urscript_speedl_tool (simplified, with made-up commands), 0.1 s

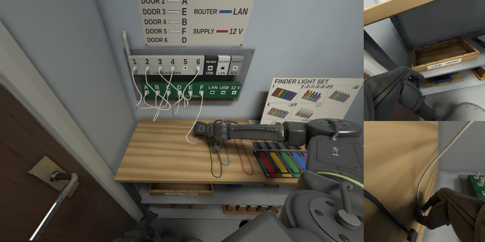R 99 495 498, 15 71 69, -98 0 21, 1, tips 13 30 104, 13 50 105, 6 37 56, -8 34 50, -18 33 45. L -104 665 102, 39 92 -8, 28 -20 -94, 81, tips 13 10 103, 18 -89 104, 3 -90 105, -11 -90 102, -24 -88 86. Base. Head -24 40. Camera 1326, 0 64 76, 100 0 0

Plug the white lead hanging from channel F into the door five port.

right: speedl(in_tool([-0.044, -0.009, -0.055, 0.00, 0.00, 0.00]), a=5)
right: rq_move(255)
right: set_thumb([0.000, 0.000, 0.000])
right: set_index([0.000, 0.000, 0.000])
right: set_middle([0.000, 0.000, 0.000])
right: set_ring([0.000, 0.000, 0.000])
right: set_little([0.000, 0.005, -0.011])
left: speedl(in_tool([0.000, 0.000, 0.000, 0.00, 0.00, 0.00]), a=5)
left: rq_move(0)
left: set_thumb([0.000, 0.000, 0.000])
left: set_index([0.000, 0.000, 0.000])
left: set_middle([0.000, 0.000, 0.000])
left: set_ring([0.000, 0.000, 0.000])
left: set_little([0.000, 0.000, 0.000])
set_base([0.000, 0.000, 0.00])
set_head([0.00, 0.00])
